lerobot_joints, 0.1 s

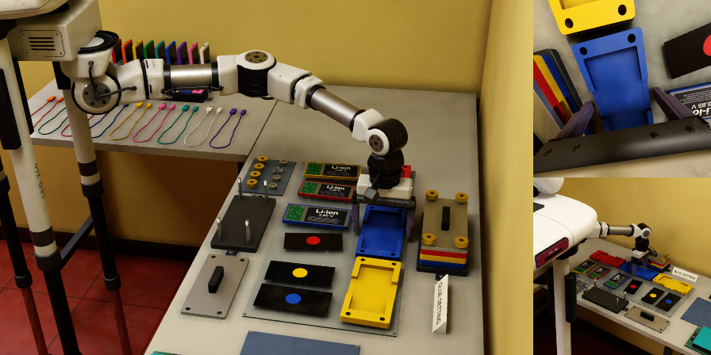R joints -21 90 99 62 86 81 56, 883 -108 25, 0 -1 -100, -99 12 0, 104. Torso joints 630. Base. Camera 827 -1415 929, -13 85 -51, 99 12 -4
{"j1.pos": -21.2, "j2.pos": 89.6, "j3.pos": 99.3, "j4.pos": 61.9, "j5.pos": 85.7, "j6.pos": 81.4, "j7.pos": 56.5, "grip.pos": 95, "t1.pos": 630.1, "forward.pos": 0.0, "left.pos": 0.0, "turn_left.pos": 0.0}

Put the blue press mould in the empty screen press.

{"j1.pos": -21.1, "j2.pos": 89.3, "j3.pos": 99.5, "j4.pos": 61.7, "j5.pos": 85.9, "j6.pos": 81.1, "j7.pos": 56.6, "grip.pos": 95, "t1.pos": 630.2, "forward.pos": -0.1, "left.pos": 0.0, "turn_left.pos": 0.0}
